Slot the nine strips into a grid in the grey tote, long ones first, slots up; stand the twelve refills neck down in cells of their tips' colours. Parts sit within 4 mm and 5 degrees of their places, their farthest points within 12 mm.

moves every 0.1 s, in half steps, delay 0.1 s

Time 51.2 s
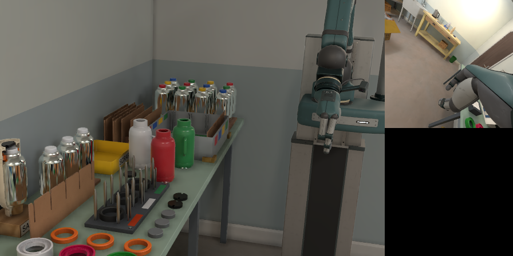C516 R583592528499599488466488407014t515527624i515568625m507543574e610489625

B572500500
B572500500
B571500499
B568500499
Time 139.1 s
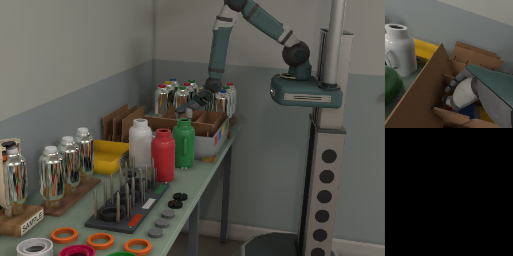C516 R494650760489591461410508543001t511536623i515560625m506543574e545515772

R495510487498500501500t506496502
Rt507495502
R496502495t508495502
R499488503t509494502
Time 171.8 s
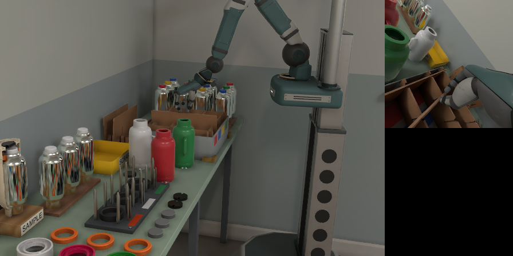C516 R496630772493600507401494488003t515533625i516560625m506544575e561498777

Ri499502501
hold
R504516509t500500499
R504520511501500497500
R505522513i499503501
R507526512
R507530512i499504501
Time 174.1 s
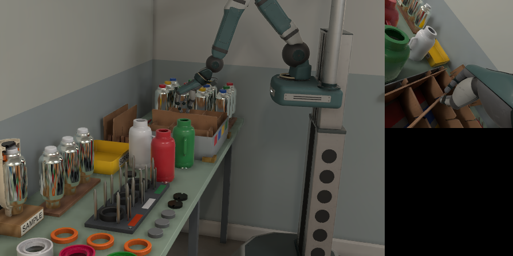C516 R497630772495600506401495490004t515533625i516560625m506544575e562498777

R506518511501500497500
R506518511
R505518507501500497500
Ri499503501
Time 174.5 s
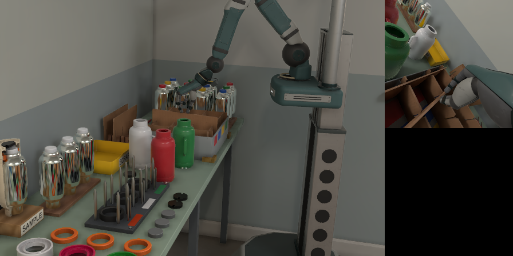C516 R497631774494600507401495489003t515533625i516558625m506544575e561498777

hold
hold
R505518507i499504501
R505522509
R505526509t500500499i499505501
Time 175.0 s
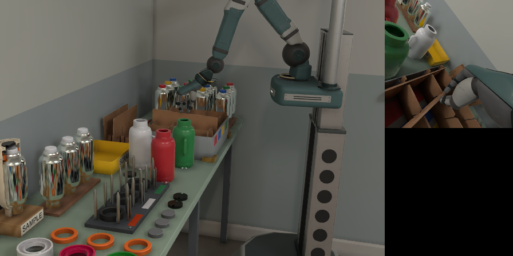C516 R497631774493600507401494489003t515533625i516558625m506544575e561498777

R506530511502500495500t501500499i499505502
R506534511i499506502
R496502501500500500500
Ri498508503
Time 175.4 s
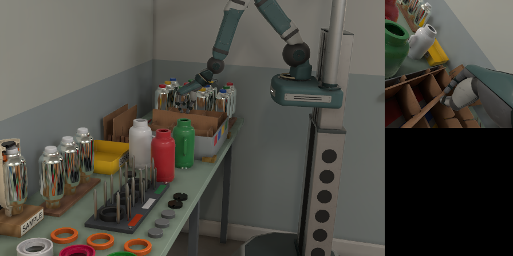C516 R497631774493599508401493489004t515533624i516560625m506544575e561498777

Ri499504501
Ri500501500
Ri500499500
hold
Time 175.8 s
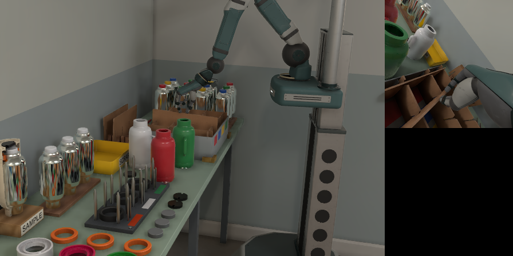C516 R496631774492599508401493489005t516533624i515562626m506544575e561498777

R503502501i500499500
R501492502
R493482505t499500501i500498499
R471482509501502497500
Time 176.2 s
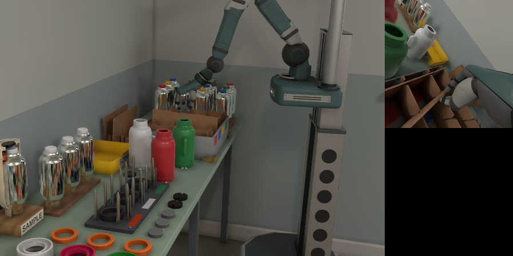C516 R496629774493599508401494489004t515533624i515561626m506544575e563497778

R449492513
R435500516503500497500
R435504516
R451508512502500499500
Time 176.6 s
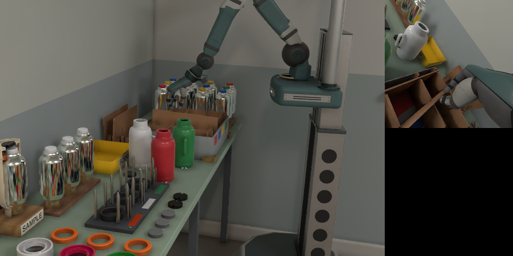C516 R484629777495599509401496489004t515533625i516560625m506544575e558501779

R469516509
R485518506
R495518504
R502520506
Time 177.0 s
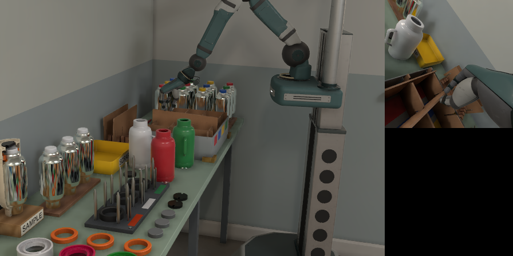C516 R479631778494599510401496489003t515533625i516557624m506544575e555504779

R505522507501500497500i499505501
R505522507t501501499i499506502
R505522507
Ri499507503
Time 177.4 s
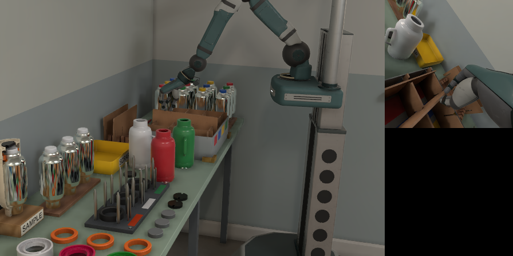C516 R479631779494599510401495489002t515533624i516556624m506544575e555504779

Ri499508503
Rt501501500i498509503
R505526507i498510503
R505530507i498511503
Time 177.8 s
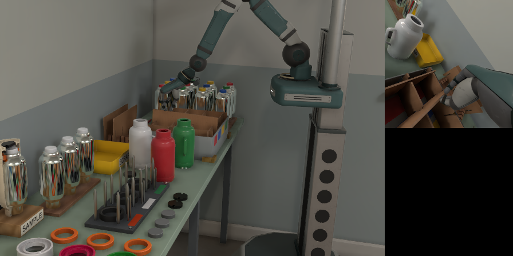C516 R479631779494599510401495489002t515534624i516557625m506544575e554504779

R505532507i498511502
R501526504i498510502
R501522502
R503520501
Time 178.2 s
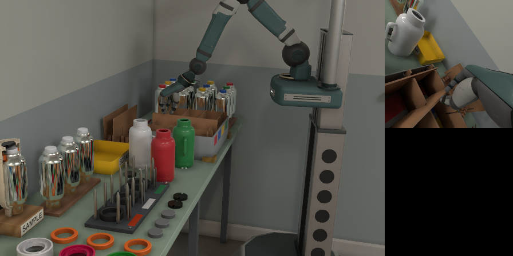C516 R480635780495599511401496489006t516534624i515566627m506544575e552506780

R501516502500500500500t499500500i500500499
R503514501i500498499
R503518501i500497499
R503520501i500496499
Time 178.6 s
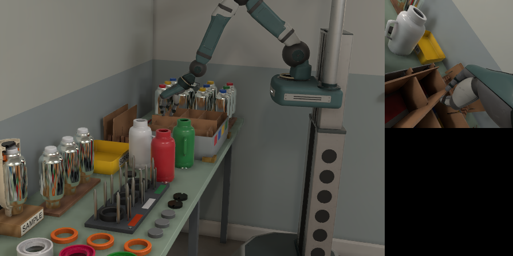C516 R479638780494599511401496489006t515534624i515564626m506544575e550508780

R503516501i500497499
R504518500i500497500
R503520501
R500516500i500498500
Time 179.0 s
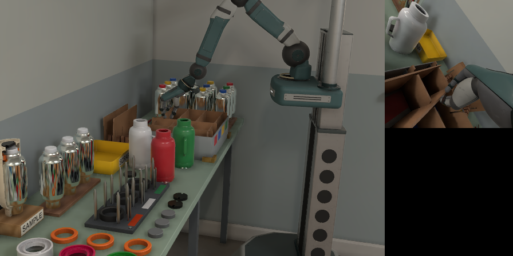C516 R479640780495599511401496489003t515533624i516560625m506544575e549510780

R502514499
R503516501
R498514501i500501500
R502516499
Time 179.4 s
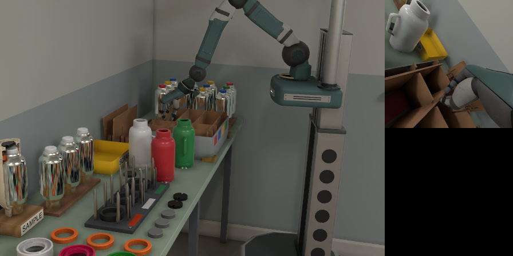C516 R480642780495599511401496489003t515534624i516558625m506544575e548511780

R502516499i500503501
R502520499t501500500
R500502500
Ri499505502
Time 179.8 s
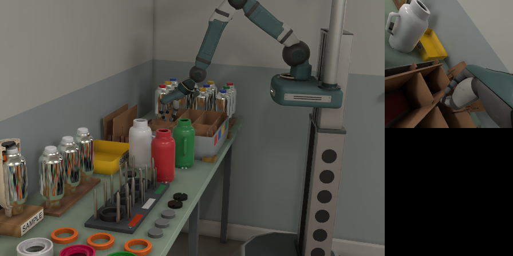C516 R480642780495599511401496489003t515533624i516559625m506544575e548511780

Ri499504501
R502502499500500500500i499505501
hold
hold
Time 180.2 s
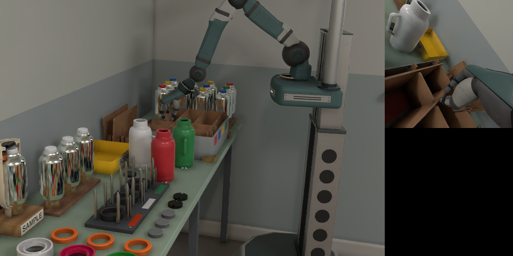C516 R480642780495599511401496489003t515534624i516560625m506544575e548511780

R500488500t500503499i500498499m500500499
R499474503t501511497i502490497m500500497
R485460512498504501500t502518494i503482493
R471458524496510501500t502520492i503480491m500500497
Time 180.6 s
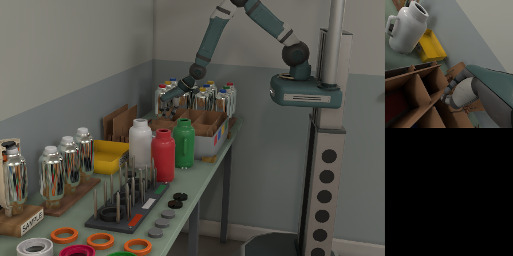C516 R478637781495599510401496491000t516541622i517552623m506544572e550508780

R462474529494512502500t500497501i500503501m500500502
R475492520t499492503i496507503
Ri494508502
R500498500500500500500i497504501
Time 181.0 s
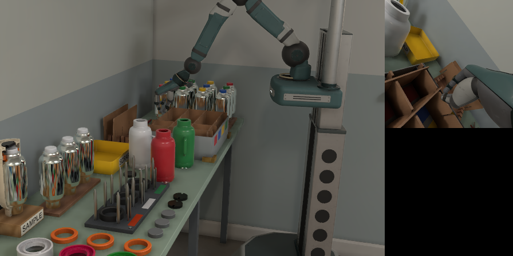C516 R473634785494599508400495496000t515536624i517558625m506544574e551508782

hold
hold
R475498520496508501500
R451498540493516505500
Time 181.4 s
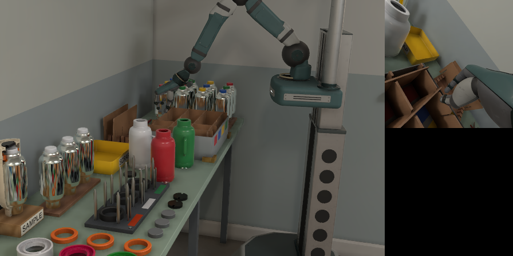C516 R471634786494600507400494499002t515535625i516559625m506544574e550508783

R431500556489522506500
R421500564488524507500
R418500567488524509500
R418500567488524509500
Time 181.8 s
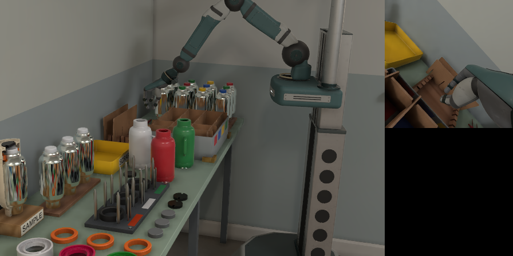C516 R454634799490600500402490517002t515535625i516559625m506544574e544516789

R418502565488524509500
R419504563488522509500
R425510550491516505500
R432516534495508504500
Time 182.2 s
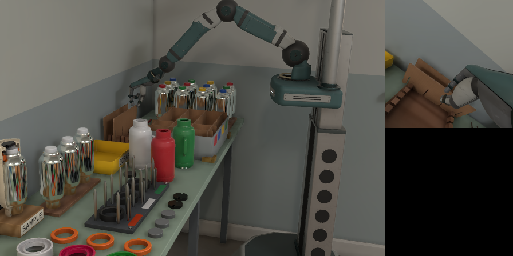C516 R437635811486599494406488533002t515535625i516559625m506544574e538529794

R448518522
R466514513
R485506506501500502500
R496502501
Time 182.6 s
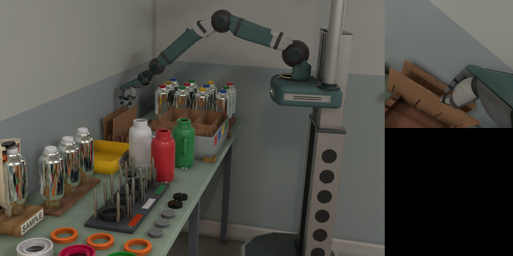C516 R428638814485599493407488534002t515535625i516559625m506544574e534537796

hold
hold
R500500500
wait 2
R500510500
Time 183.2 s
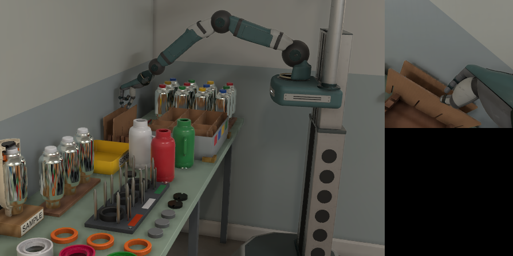C516 R428638814484599494407487534002t515535625i516559625m506544574e534538796

R503518501
R503522501
R502520499
R502518499
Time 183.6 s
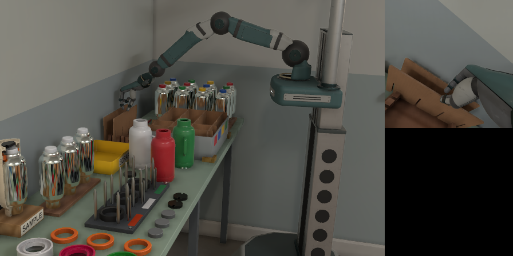C516 R429641814484599494407487534002t515535625i516559625m506544574e533540796

R500516500
R500510500
hold
hold
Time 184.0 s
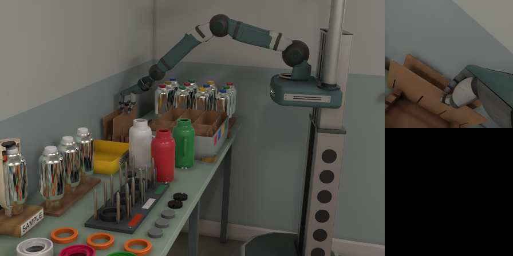C516 R429644814484599494407487534002t515535625i516559625m506544574e533542796

Rt500507500i500495500
hold
Rt500507500i501495500
Rt500503499
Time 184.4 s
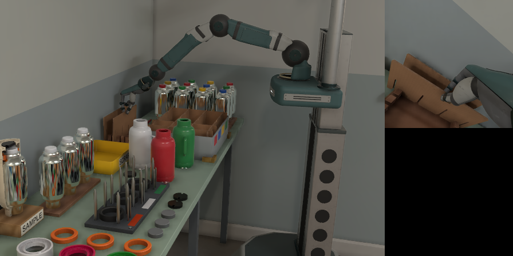C516 R429644814484599494407487534000t515540625i516556626m506544574e533542796

Rt501514495i502487495m500500498
Rt503525488i505475487m500500497
R500498500t505533482i507468481m500500497
R500486500i507469482m500500497
R500472500t505531483m500500497
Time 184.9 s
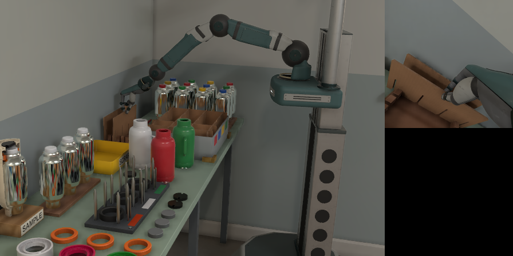C516 R429644814484599494407487534000t515542624i516554625m506544571e533541796

R500462500m500500497
R500456500m500500497
R500442500
R500428500t505531484m500500497
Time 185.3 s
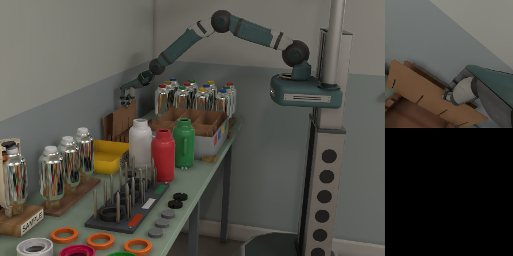C516 R429635814484599494407487534000t515542624i516554625m506544567e535534795

R500412500
R504402499501498497500m500500497
R521412488503492490500
R539434473505486479500
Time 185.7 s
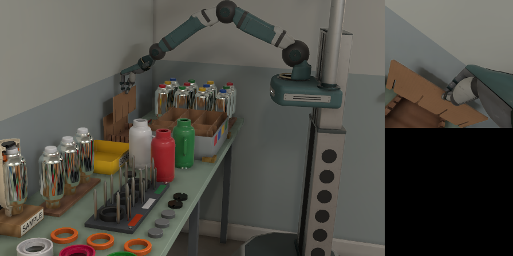C516 R430615814485599494406488533000t515542624i516554625m506544564e541522794

R559462459510476469500m500501499
R577486448511468462500
R583496443511464460500
R585498442508462459500
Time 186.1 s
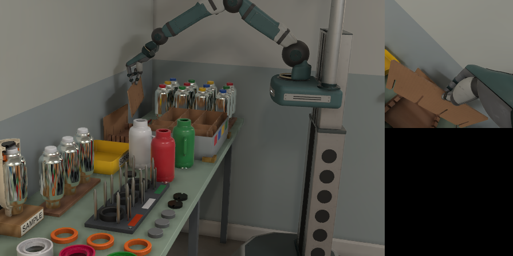C516 R445608805509600501401509514000t515542624i516554625m507545563e547513789

R581504444509460460500
R576510446508458465500
R571514450508454469500
R567518451509452473500
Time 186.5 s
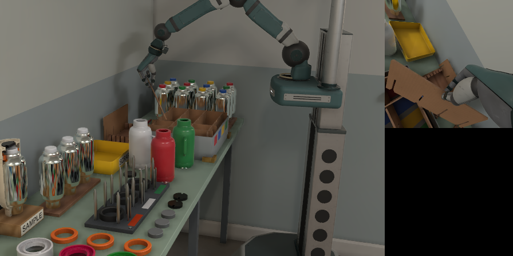C516 R463609794533593515407535486000t515542624i516554625m507545563e550508784

R566522454507450474500
R566524454505450474500
R565524456504450477500
R563522457504448482500
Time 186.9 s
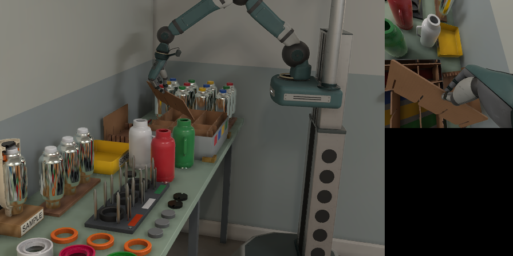C516 R478613784540585534427552456000t515542624i516554625m507545563e552507779

R562522460503448484500
R559522463501450487500
R550518468501454491500
R543514473502460493500
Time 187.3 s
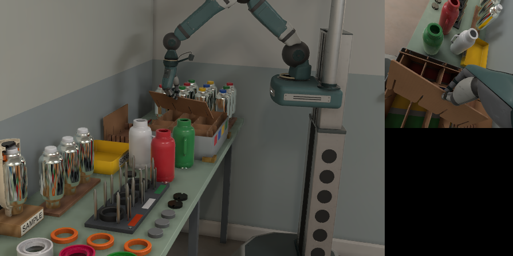C516 R491618777532580550454559434000t515542624i516554625m507545563e555504775

R532512482500472494500
R519508489500482496500
R509504495
R504500499500498500500
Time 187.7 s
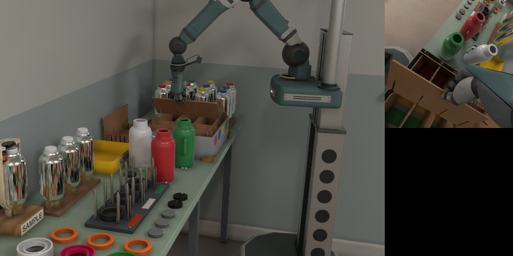C516 R497620773525579556470561426000t515542624i516554625m507545563e556503773

hold
R500500500
hold
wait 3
R499504509
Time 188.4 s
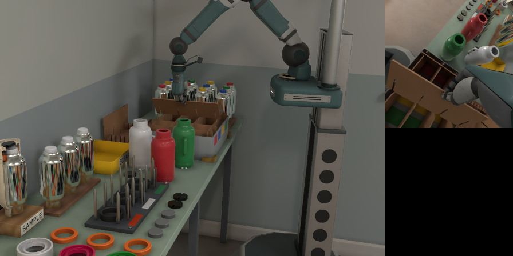C516 R497620773524579556470561426000t515542624i516554625m507545563e556503773

R500508517500502500500
R502512516
R503516514
R505518513
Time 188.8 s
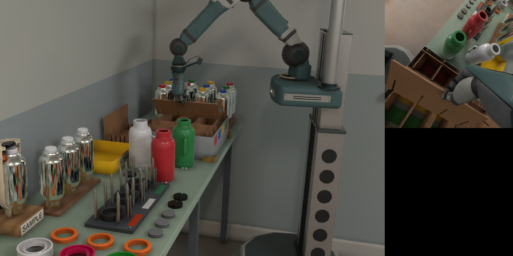C516 R497622776525579555470561427000t515542624i516554625m507545563e555504774

R505516513501500502500
R504516516
R504514518
R507512523500500500500
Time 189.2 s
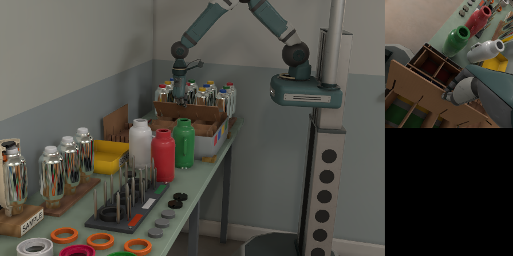C516 R498626779524580555469560427000t515542624i516554625m507545563e554505776

R507508529
R508510538
R509510535
R506514521
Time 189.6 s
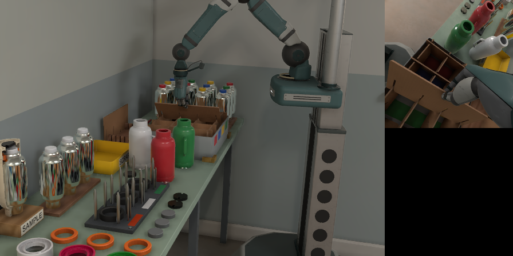C516 R499628786524580555469560426000t515542624i516554625m507545563e553505779

R502520510
R500522500
R499522496t507531484
R498522494
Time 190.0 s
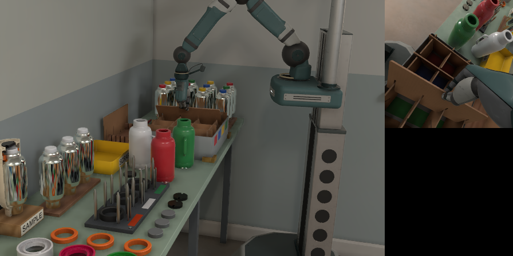C516 R500632787524580555469560426000t515542624i516554625m507545563e551507780

R498518494
R499510498
R500504500
hold
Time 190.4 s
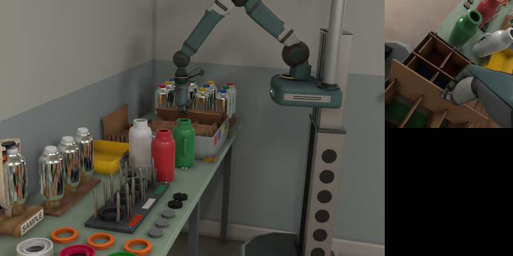C516 R500635787524580555469560427000t516542624i516554625m507545563e550509779

hold
Rt503517493i503484493
Rt500501500i500499500
Rt500498500i500502500
Rt500496500i499504500
Rt500494499i499506499m500500502
Rt500494500i499506500m500499506
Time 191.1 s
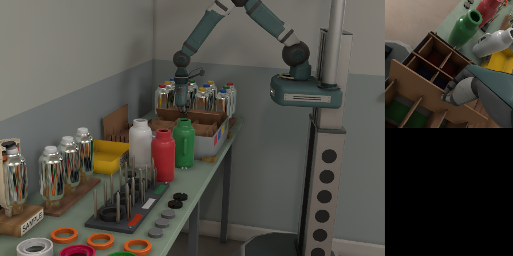C516 R500635787524580555469560426000t515537624i516557625m507545563e550509779

Rt500496500i500503500m500499504
Rt500499500m500498505
R499494496m500499504
R498486488m500499504
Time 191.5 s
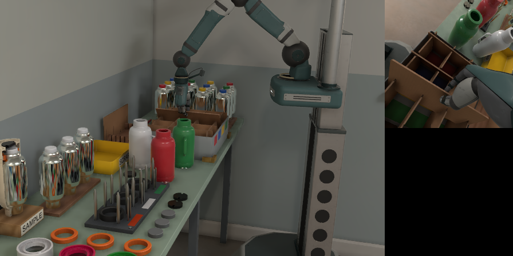C516 R500635787524580555469560426004t515533624i516561625m507543569e550509779

R497476486500504500500
R496462491500512500500m500500502
R498462501500526504500
R501476515500538511500m500501502
